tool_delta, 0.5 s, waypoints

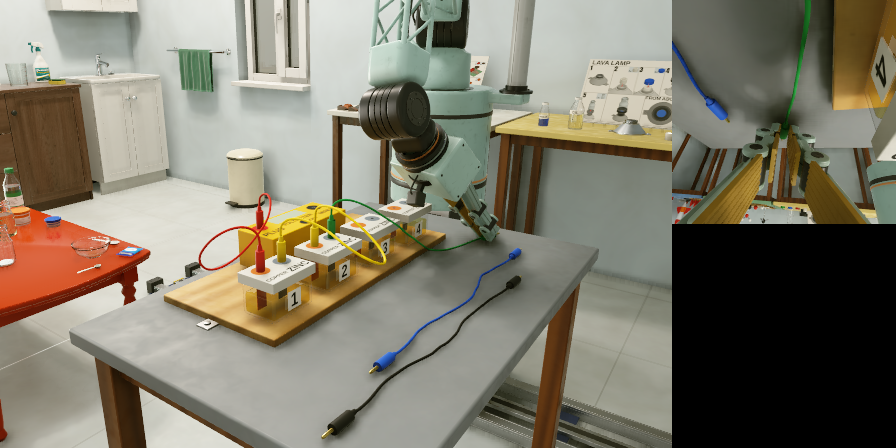R 287 360 1034, 58 71 41, -57 -1 82, 11. Camera 388, 0 32 95, 100 0 0

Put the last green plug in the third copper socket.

R480506441502537485489
